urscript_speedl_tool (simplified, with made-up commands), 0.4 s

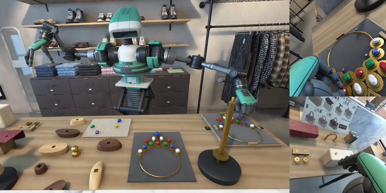R -615 111 846, 0 100 0, -61 0 -79, 96, tips 15 -12 123, 21 106 124, 4 106 125, -13 107 122, -28 104 102. L 474 381 627, -1 100 -2, -2 2 100, 0, tips 15 -39 123, 17 -56 125, 6 -44 69, -10 -41 61, -22 -40 55. Base. Camera 421, -1 38 93, 100 3 0

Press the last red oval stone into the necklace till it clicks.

right: speedl(in_tool([0.000, 0.000, 0.000, 0.00, 0.00, 0.00]), a=5)
right: rq_move(0)
right: set_thumb([0.000, 0.000, 0.000])
right: set_index([0.000, 0.000, 0.000])
right: set_middle([0.000, 0.000, 0.000])
right: set_ring([0.000, 0.000, 0.000])
right: set_little([0.000, 0.000, 0.000])
left: speedl(in_tool([0.036, -0.008, -0.081, 0.00, 0.00, -0.04]), a=5)
left: rq_move(234)
left: set_thumb([-0.001, 0.036, 0.005])
left: set_index([-0.004, -0.037, 0.004])
left: set_middle([0.000, 0.000, 0.006])
left: set_ring([0.000, 0.000, 0.005])
left: set_little([0.002, 0.002, 0.006])
set_base([0.000, 0.000, 0.000])
